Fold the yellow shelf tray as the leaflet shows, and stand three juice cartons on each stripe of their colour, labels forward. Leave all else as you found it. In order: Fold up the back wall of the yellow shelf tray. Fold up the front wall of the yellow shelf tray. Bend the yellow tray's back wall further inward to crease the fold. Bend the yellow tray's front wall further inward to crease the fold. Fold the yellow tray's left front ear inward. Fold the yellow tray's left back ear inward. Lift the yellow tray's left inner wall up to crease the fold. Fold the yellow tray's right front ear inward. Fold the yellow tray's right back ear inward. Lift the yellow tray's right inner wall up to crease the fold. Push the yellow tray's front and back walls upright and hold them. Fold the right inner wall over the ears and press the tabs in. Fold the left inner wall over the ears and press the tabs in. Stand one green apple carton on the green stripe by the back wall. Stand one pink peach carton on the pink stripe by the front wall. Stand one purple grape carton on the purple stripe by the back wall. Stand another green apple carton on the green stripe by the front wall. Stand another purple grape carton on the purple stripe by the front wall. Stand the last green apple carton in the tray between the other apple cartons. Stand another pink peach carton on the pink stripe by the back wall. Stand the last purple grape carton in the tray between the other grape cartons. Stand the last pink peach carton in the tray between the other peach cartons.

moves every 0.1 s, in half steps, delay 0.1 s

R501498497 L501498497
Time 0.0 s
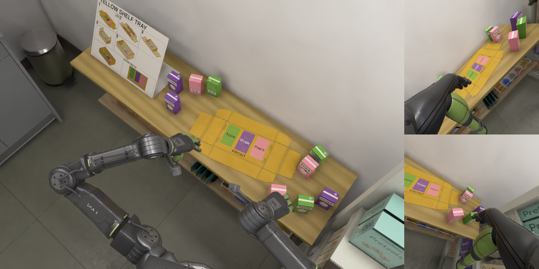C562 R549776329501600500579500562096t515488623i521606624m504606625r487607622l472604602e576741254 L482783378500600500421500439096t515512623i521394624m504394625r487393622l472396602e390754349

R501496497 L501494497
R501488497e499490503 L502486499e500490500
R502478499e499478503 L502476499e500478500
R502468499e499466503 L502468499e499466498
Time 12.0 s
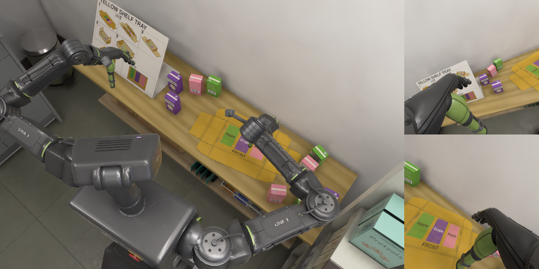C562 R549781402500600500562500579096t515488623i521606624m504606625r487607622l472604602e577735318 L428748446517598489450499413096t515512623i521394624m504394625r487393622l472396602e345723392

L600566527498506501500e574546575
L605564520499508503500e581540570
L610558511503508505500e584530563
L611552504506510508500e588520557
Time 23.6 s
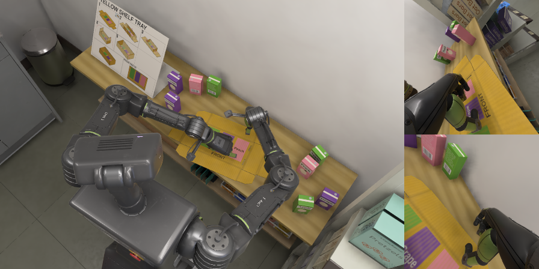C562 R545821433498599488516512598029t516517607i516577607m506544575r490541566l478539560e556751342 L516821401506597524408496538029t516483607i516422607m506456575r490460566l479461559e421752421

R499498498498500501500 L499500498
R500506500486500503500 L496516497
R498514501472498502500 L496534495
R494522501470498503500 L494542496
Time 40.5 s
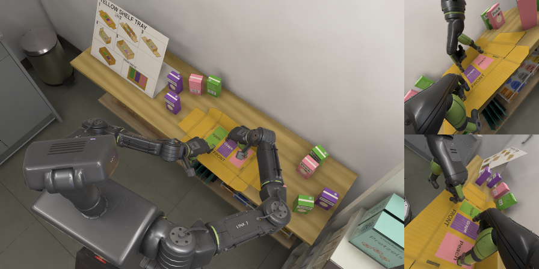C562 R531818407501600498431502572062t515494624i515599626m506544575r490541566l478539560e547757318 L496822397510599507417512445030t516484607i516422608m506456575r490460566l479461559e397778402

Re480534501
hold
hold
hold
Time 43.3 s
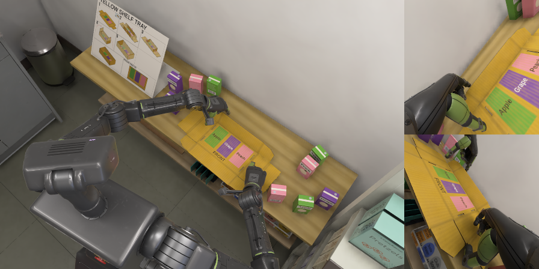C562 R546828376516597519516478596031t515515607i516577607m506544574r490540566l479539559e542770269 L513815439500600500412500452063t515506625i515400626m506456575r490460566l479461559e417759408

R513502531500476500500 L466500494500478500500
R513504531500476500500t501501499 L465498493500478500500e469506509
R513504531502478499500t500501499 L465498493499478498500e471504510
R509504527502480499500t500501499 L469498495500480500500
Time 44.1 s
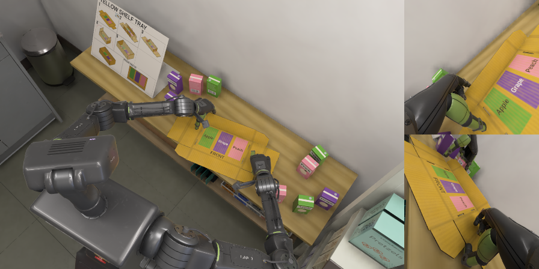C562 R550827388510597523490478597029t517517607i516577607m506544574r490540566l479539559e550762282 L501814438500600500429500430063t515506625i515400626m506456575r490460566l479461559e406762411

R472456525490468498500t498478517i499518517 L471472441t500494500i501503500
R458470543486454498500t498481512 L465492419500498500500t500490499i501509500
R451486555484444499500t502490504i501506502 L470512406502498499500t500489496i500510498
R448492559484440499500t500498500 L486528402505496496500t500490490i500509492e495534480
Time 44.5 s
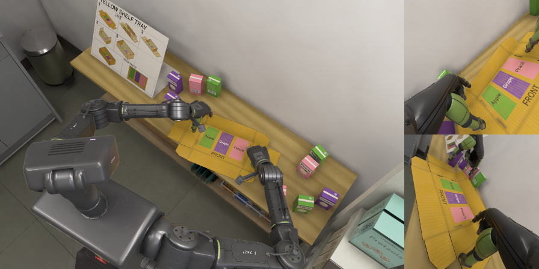C562 R545819393507598518468485594060t515496624i515597626m506544574r490540566l479539559e553756290 L496807427501600500429501429055t515500625i515405626m506456575r490460566l479461559e400763412

R447492559484440499500 L500540400506492495500t500488483i500512483e513540471
R446492558484440499500t499500500 L509544400508492494500t500492487i501510484e524546464
R448494554484442499500 L512542405508492494500t500495492i500503493
R456492546486450498500 L508536420505492493500t500498499i500500501
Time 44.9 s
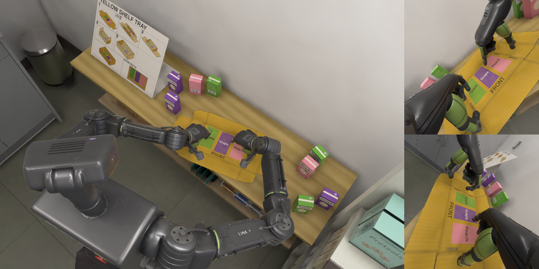C562 R534818406502600507430496571062t515494624i515599626m506544574r490540566l479539559e548758314 L495816406505600505433507426032t516486610i516422611m506456575r490460566l479461559e401772406

R465492533490464498500 L505526442505494496500t500492499i500506500m500500497r500500498l500500499
R479496517495480498500 L502514468t500498500i501503498m500500499r500500499l500501500
L501502488502500499500t500493499i501507497m500500497r500500498l500500498
Lt500503499i500497498m500500501r500500501l500500501
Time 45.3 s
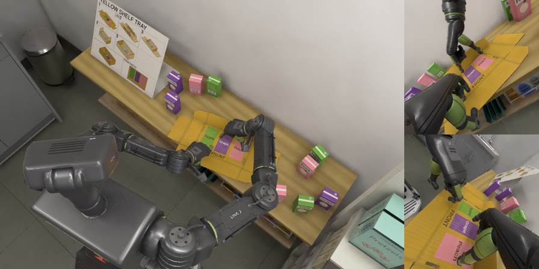C562 R527817413501600499413501549062t515494625i515599626m506544574r490540566l479539559e540757332 L497822393508599509437512423024t516480608i516426609m506456573r490460565l479461559e406779399

hold
Lm500500502
hold
Lt500501500
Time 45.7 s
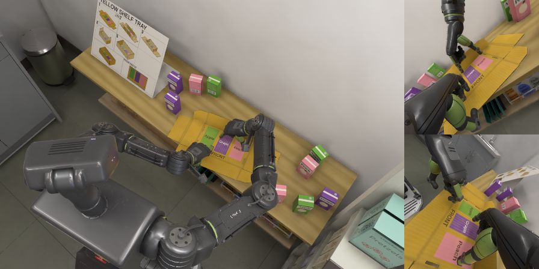C562 R527818413502600499413502549062t515494625i515599626m506544574r490540566l479539559e540757332 L497822393508599509437512423028t516483607i516423607m506456574r490460566l479461560e406779399

hold
R497500499 L497500499
R499516498 L497506499503498496500
R499532498500498500500 L496516500506498495500
R498540496 L496526500510498493500
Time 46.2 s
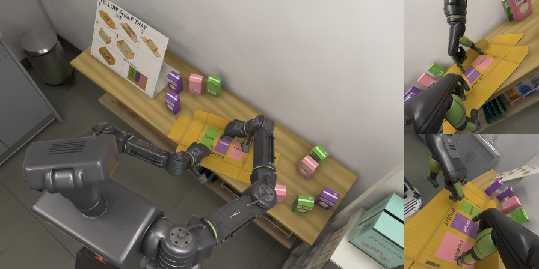C562 R528820413502600499413502549062t515494625i515599626m506544574r490540566l479539559e539757332 L497823393509599511438514423029t516483607i516423607m506456574r490460566l479461560e405779399

R499536494 L497532499511500490500
R500528491 L499532503511500490500e494510492
R499528489t500502500 L503524510510500493500
R502530490t501511502i500491502m500500498r500500498l500500499 L509512522506500495500
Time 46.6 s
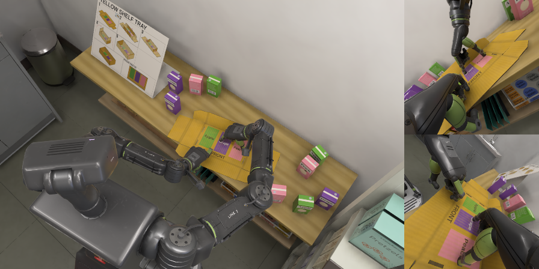C562 R528825413501600501412500548063t514494625i515600625m506544574r490540566l479539559e537760333 L497830394515597519440524424029t516483607i516423607m506456574r490460566l479461560e404782396

R502530490t502520502i501482503m500500497r500500497l501500497 L515502531
Rt502524502i501478503m500500497 L510492526498500501500
Rt502523502m500500497r500500497l501501497 L507482514495500504500i500499501
Rt501521502i501480503m500500497r500500497l501500497 L504476507489500510500
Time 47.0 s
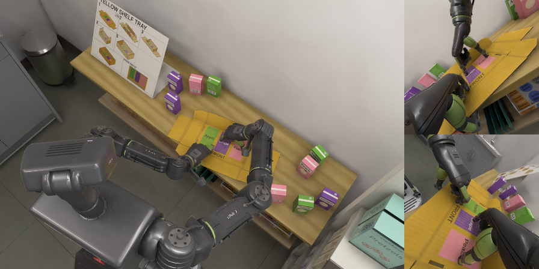C562 R528825413501600501412501548059t514497625i514598626m506544571r490540563l479539557e536760334 L499830399516597520440525424030t516484607i516423607m506456574r490460566l479461560e404781397

Rt502515501i502484502m500500497l500500498 L504476507484500512500
Rt502509501i502490502m500500497r500500497l500500498 L505470511488500508500
Rt502505500i502493501m500500497l500500498 L504460518495498503500
Rt501502500i501496501m500500497r500501497l500501498 L501460524498496501500t499498498e504478518
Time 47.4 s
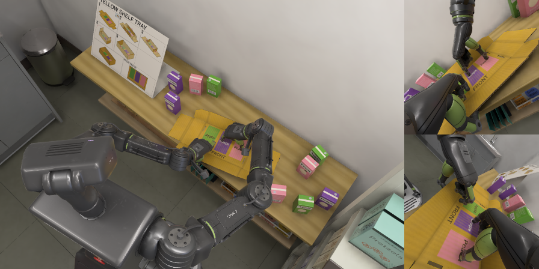C562 R528825413501600501412501548052t514503626i514594627m506544568r490540560l479539554e537760334 L500825400510599512438516423031t517485608i516423607m506456574r490460566l479461560e406778399

Rt501500500i501497500m500500497 L499464530500494500500e503478519
Rt501498500i502498500m500501498l500501499 L497470535500492500500t498497498
Rt501496500i502500500m501500500r500501500l500501500 L498472541498492501500
Rt501495500m500500502r500501502l500500502 L498480546498494501500t497497497
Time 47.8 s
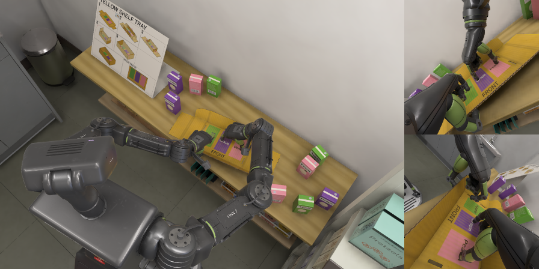C562 R528825414502600501413501549052t514503626i512595626m506545564r490541558l478540552e537760334 L500818406510599512442516420030t518485608i516423607m506456574r490460566l479461560e406775402

Ri503501500m500499504r500500503 L498488546500494500500
Rt501494499m500500504r500500503l501499503 L501496544501494502500t496498497
Rm500500504r500499503 L504500540
Ri504498501m500500503l500499502 L506506535500498500500
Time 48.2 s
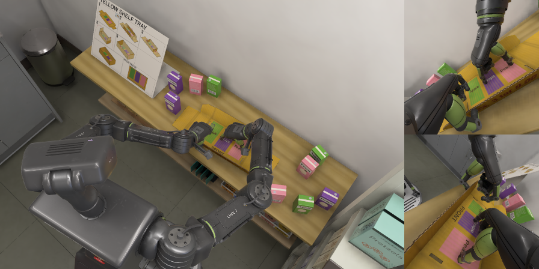C562 R528825414502600501413501549060t515497625i511599625m506544568r490541561l479540555e537760334 L500817415508599512445515418028t516483606i516423607m506456574r490460566l479461560e406773404

Rt500499500i504498501r500500502l500500502 L508510530500498500500
Rm500500502 L506512522
Rr500500502 L503514516
Rl500500501 L503510510t500501499
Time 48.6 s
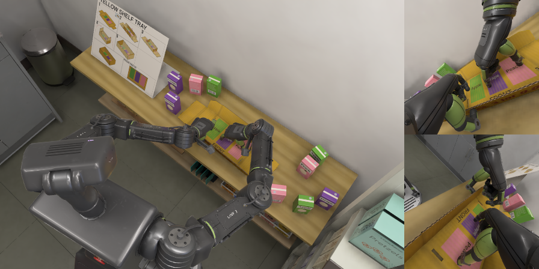C562 R528825413501600501413501549063t515495625i511601624m506544571r490541563l479540557e537760334 L502818420509599512446515417027t514482606i516423607m506456574r490460566l479461560e407772404

L499504503
L487492486t501502499e487496506
Rm500500501 L473482471502502499500
L462474463505506497500t501502499
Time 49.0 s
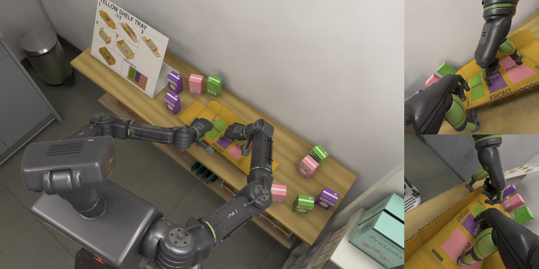C562 R528825414501600501413501549063t515494625i512601624m506544572r490541564l478540558e537760334 L500818419509599513446515417028t515483606i516423607m506456574r490460566l479461560e406772405

L452474461505508497500t500506504i499495506
L441482475505508496500t500510513i499486517
L438490492505508496500t500519517i499474515e431496514
L445502511505508497500t498523512i500479508e435492514
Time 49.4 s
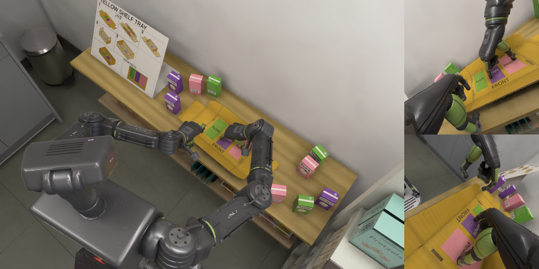C562 R528825413501600501413501549063t515494625i512601624m506544573r490541564l478540558e537760334 L489813413513598517442521421042t516490615i515411621m506456574r490460566l479461560e396773407

L459510520505508497500t501518504e446494508
L478510513t500510500e468498502
Li500499500e489498501
hold
